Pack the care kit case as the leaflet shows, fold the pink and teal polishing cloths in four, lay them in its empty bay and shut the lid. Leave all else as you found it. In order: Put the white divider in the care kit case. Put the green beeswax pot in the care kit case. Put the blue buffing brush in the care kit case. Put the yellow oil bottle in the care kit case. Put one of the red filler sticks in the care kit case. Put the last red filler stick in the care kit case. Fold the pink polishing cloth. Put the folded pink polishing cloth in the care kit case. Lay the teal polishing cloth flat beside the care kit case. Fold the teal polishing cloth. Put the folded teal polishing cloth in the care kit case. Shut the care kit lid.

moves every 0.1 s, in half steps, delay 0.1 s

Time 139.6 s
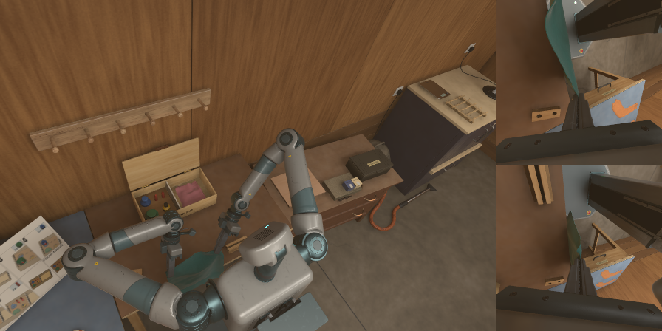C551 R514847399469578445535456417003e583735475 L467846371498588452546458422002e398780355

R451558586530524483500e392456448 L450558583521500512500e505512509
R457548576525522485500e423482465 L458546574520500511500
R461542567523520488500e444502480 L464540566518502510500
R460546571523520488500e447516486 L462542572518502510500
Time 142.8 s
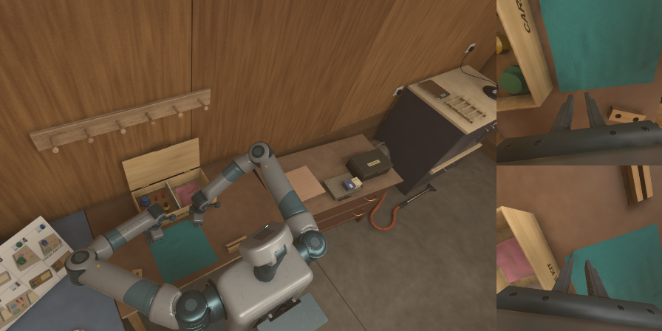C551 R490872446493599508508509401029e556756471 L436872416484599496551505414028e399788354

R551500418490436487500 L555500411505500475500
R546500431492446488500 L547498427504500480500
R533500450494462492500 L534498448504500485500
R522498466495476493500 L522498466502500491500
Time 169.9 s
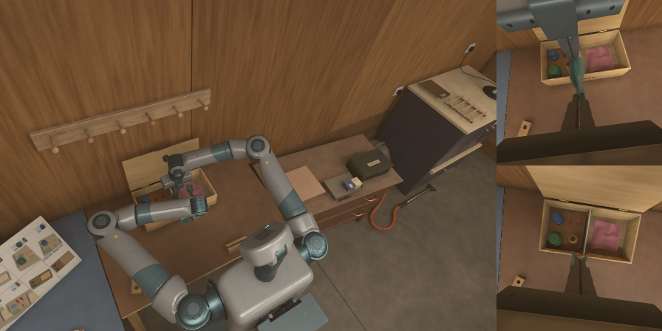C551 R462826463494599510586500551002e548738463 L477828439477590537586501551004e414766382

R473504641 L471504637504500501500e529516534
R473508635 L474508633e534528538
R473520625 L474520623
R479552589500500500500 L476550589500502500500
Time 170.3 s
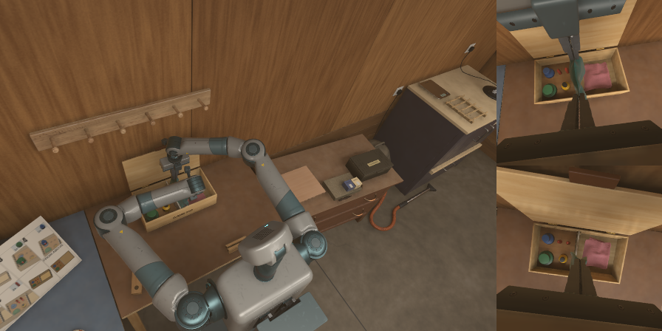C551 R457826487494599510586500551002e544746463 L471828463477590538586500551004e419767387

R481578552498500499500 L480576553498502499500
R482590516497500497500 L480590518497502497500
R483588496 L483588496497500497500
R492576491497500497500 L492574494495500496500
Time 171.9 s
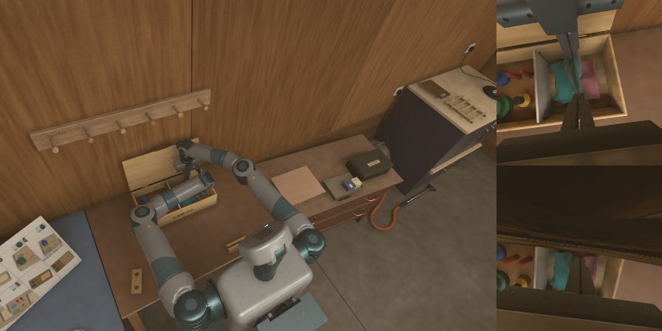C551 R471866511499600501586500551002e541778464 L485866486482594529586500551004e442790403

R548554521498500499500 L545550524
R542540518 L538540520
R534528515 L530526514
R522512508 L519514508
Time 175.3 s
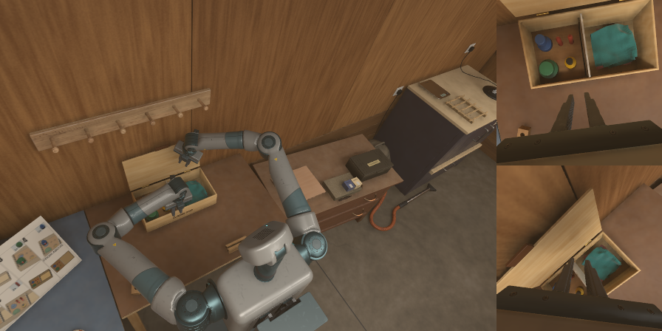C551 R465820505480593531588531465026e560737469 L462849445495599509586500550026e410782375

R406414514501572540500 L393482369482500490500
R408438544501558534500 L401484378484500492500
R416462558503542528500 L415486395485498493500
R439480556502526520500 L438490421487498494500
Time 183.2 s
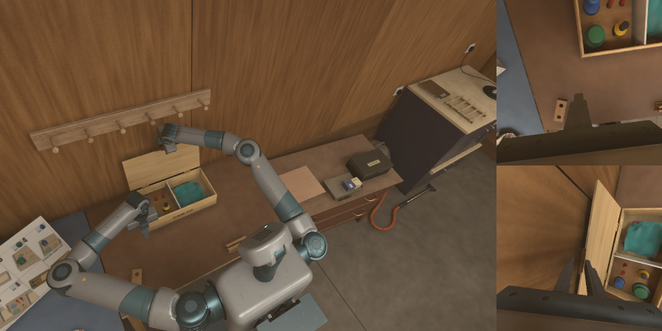C551 R440803514473585546543553427026e539738457 L435845412503600495586500551000e393778340

hold
R503504500497500497504 L503498500499500502530
R503512500493500497500
R501524498491500495500
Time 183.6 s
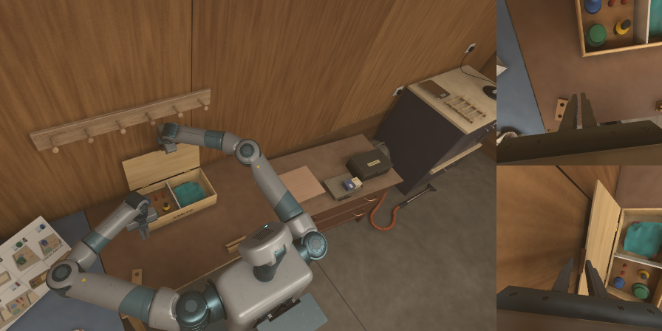C551 R440803515474585545543553427030e539738457 L434845412503600494586500551009e393778340

R503532500491500495500
R503530497
R507524495
R510514488
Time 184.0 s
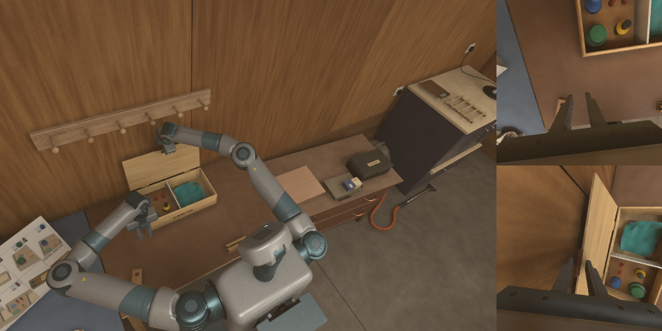C551 R439808515476588541545547424030e536743456 L434845412503600494586501551030e393778341

R515502481503500503500
R523496465507500503500
R533494450509500505500
R542496436511500506500
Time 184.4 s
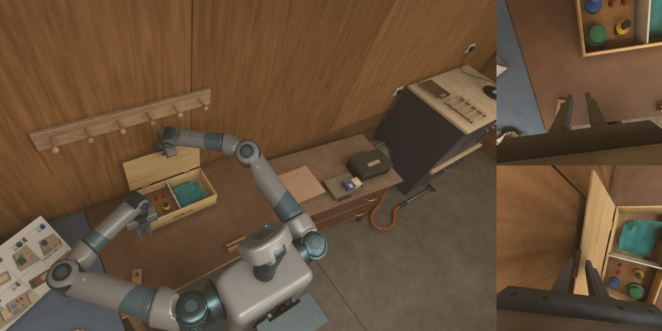C551 R441809511475587543544550425031e539741458 L434845412503600494586501551030e393778341

R544500430509500508500e548444508
R548506425511500509500
R550514420514500509500
R554526412515500510500
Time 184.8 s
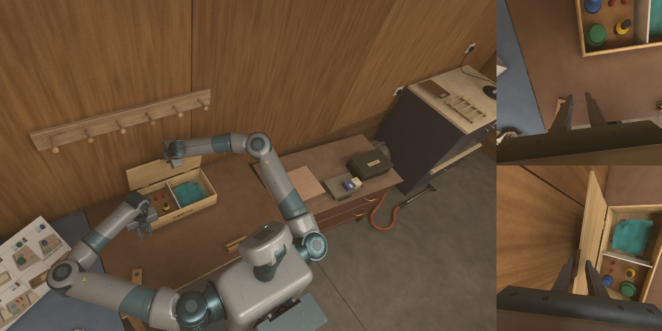C551 R448810499471582549541557429030e549730460 L434845412503600494586501551030e393778340

R556538406515500510500
R557552407518500510500
R556562409518500510500
R552572414520500511500
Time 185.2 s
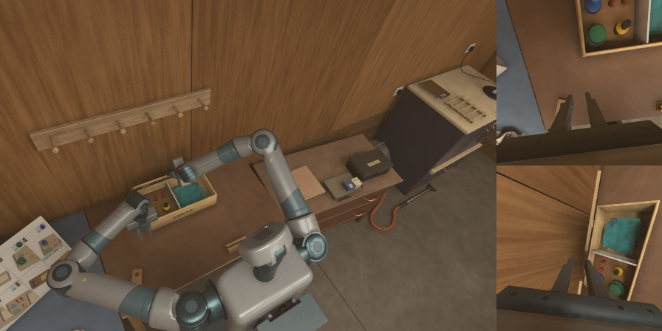C551 R457817484466574558538567436031e553723459 L434845412503600494586501551030e393778340

R549580421518502512500
R545590429518502512500e449566500
R539596436518500512500e438582496
R534600445520500511500e434594493
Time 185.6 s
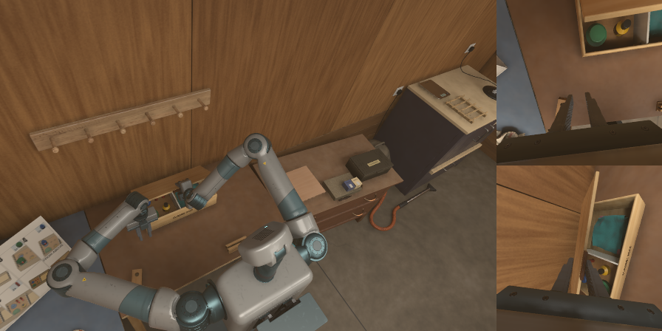C551 R465831471462565566533576444031e547729459 L434845412503600494586501551030e393778341

R528602453520500511500e435608494 Le499494502
R521594465515500510500e442608489
R515582476514500509500
R511562486511500506500
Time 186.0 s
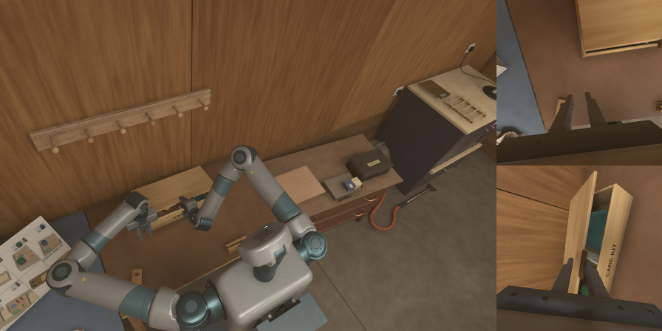C551 R469848463458555572528584453031e536746458 L434845412503600494586501551030e393778341

R508546491509500505500
R507532495
R505524497503500503500
R504516498503500503500
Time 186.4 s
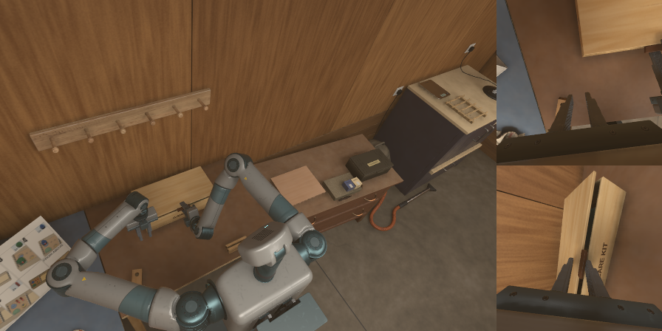C551 R470857462456550575526586457031e532758456 L434845412503600494586501551030e393777341

R504512498
R503508500
R503506500502500501500
R503506500
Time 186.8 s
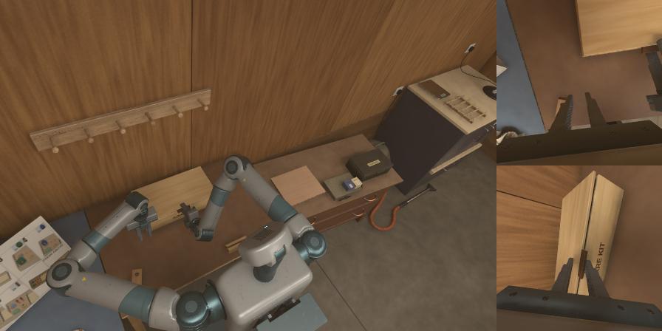C551 R470859462456549575525587458031e531761456 L434845412503600494586501551030e393777341

R503506500502500501500
R503506500
R504506498502500501500
hold
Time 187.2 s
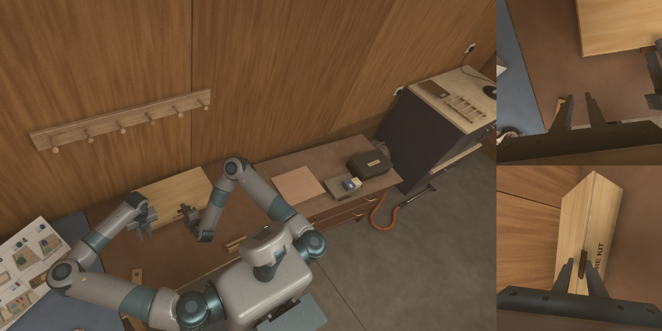C551 R470861462456548576524588459030e531763456 L434845412503600494586501551030e393777341

R503504497
hold
hold
hold
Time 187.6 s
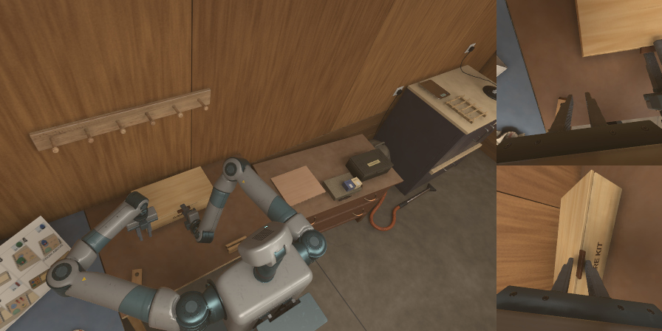C551 R470862462455548576524588459030e530764456 L434845412503600494586501551030e393777341

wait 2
R510494490495500496500
R519488480489500494500e507474503
R535478467477500487500
R547468461468498479500
R563454466455496466500e594414553
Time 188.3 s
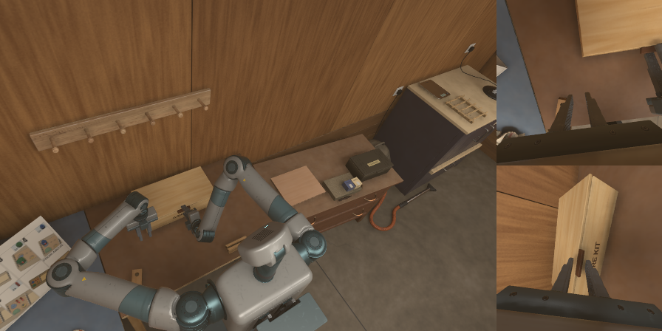C551 R473860459457553573527585454030e531760456 L434845412503600494586501551030e393778341

R577442475446492459500e627396562
R595436482441486455500e649380557
R609434486441482455500
R622440486446478459500e662408539
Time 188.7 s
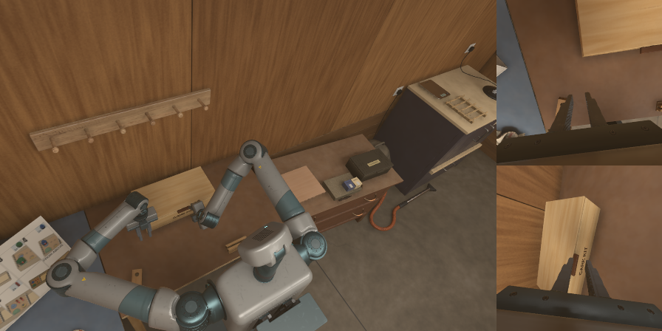C551 R485852454470579553546561435030e549743465 L434845412503600494586501551030e393777341

R630446490451474462500e665448539
R630454492455474466500
R622460496460476470500
R597468499469480478500
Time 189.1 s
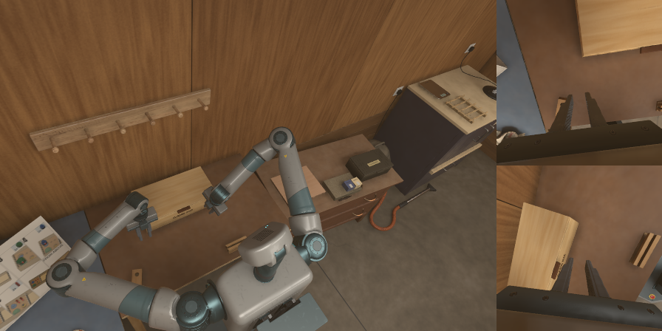C551 R503844453483595527564531429030e577730471 L434845412503600494586501551030e393777340

R568478499478486482500
R538488498
R517494498
hold
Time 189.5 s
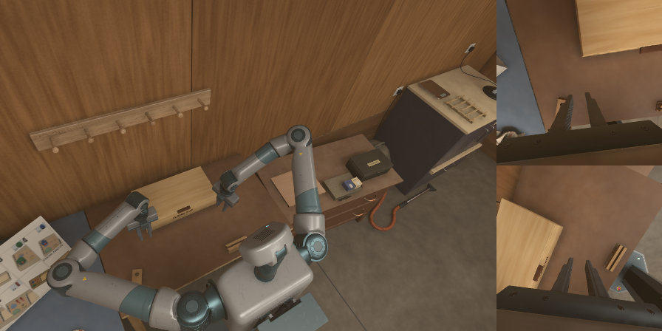C551 R519838453494599508574510434030e591728473 L435845412503600494586501551030e393777340

hold
hold
hold
hold
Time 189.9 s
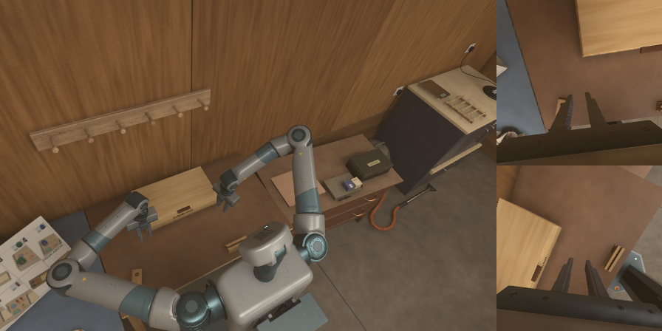C551 R519838453495600508574509434030e591728473 L434845412503600494586501551030e393777341

hold
hold
R501500498
hold
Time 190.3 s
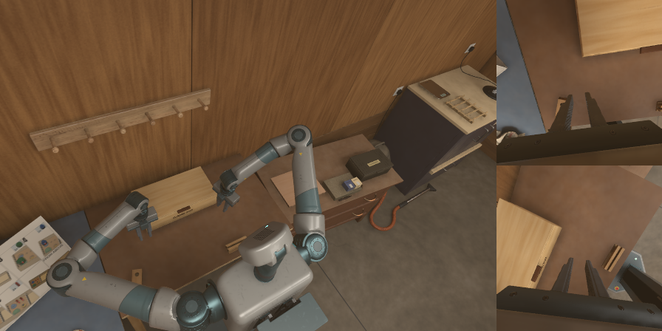C551 R519838453495600508574509434030e591728473 L434845412503600494586501551030e393777341

hold
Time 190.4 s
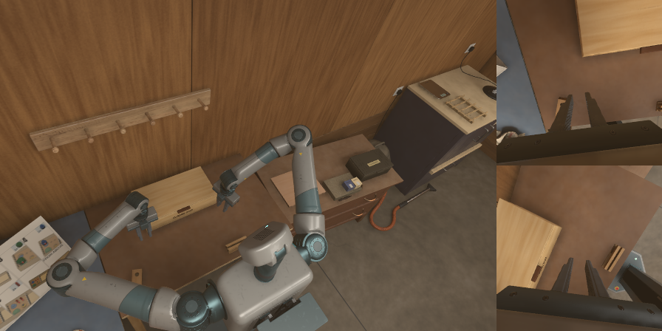C551 R519838453495600508574509434030e591728473 L434845412503600494586501551030e393777341

hold
R503498500
done
